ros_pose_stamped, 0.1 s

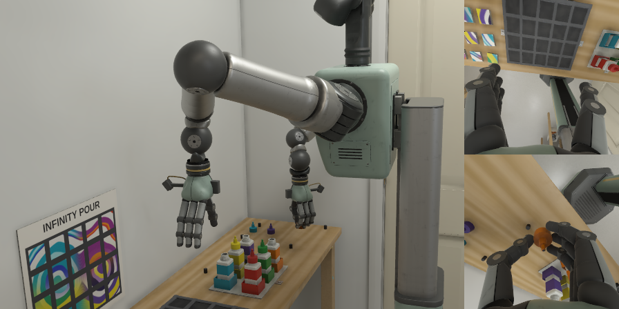R 313 -387 932, 0 0 -100, -72 69 0, 27, tips 0 -21 144, 23 16 145, 0 23 147, -23 15 145. L 392 274 1125, 0 0 -100, 0 -100 0, 126, tips 0 76 145, 23 -74 147, 0 -74 147, -23 -74 147. Base. Camera -159 1394 1575, 37 -91 -20, -93 -37 -4
right_pose: {position: {x: 0.3128, y: -0.3867, z: 0.9316}, orientation: {x: 0.394, y: -0.919, z: -0.002, w: 0.000}}
right_gripper: {position: 0.0270}
right_thumb: {thumb_x: 0.0000, thumb_y: -0.0213, thumb_z: 0.1444}
right_index: {index_x: 0.0230, index_y: 0.0157, index_z: 0.1448}
right_middle: {middle_x: 0.0000, middle_y: 0.0234, middle_z: 0.1471}
right_ring: {ring_x: -0.0230, ring_y: 0.0151, ring_z: 0.1450}
left_pose: {position: {x: 0.3922, y: 0.2735, z: 1.1253}, orientation: {x: -1.000, y: 0.000, z: 0.001, w: 0.001}}
left_gripper: {position: 0.1261}
left_thumb: {thumb_x: 0.0000, thumb_y: 0.0757, thumb_z: 0.1449}
left_index: {index_x: 0.0230, index_y: -0.0741, index_z: 0.1465}
left_middle: {middle_x: 0.0000, middle_y: -0.0741, middle_z: 0.1465}
left_ring: {ring_x: -0.0230, ring_y: -0.0741, ring_z: 0.1465}
base: {forward: 0.0000, left: 0.0000, turn_left: 0.000}

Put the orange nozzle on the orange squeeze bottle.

right_pose: {position: {x: 0.3226, y: -0.3490, z: 0.9478}, orientation: {x: 0.584, y: -0.812, z: -0.002, w: 0.001}}
right_gripper: {position: 0.0125}
right_thumb: {thumb_x: 0.0000, thumb_y: -0.0144, thumb_z: 0.1424}
right_index: {index_x: 0.0230, index_y: 0.0156, index_z: 0.1448}
right_middle: {middle_x: 0.0000, middle_y: 0.0140, middle_z: 0.1450}
right_ring: {ring_x: -0.0230, ring_y: 0.0152, ring_z: 0.1449}
left_pose: {position: {x: 0.3923, y: 0.2737, z: 1.1252}, orientation: {x: -1.000, y: 0.000, z: 0.001, w: 0.001}}
base: {forward: 0.0001, left: 0.0001, turn_left: 0.000}
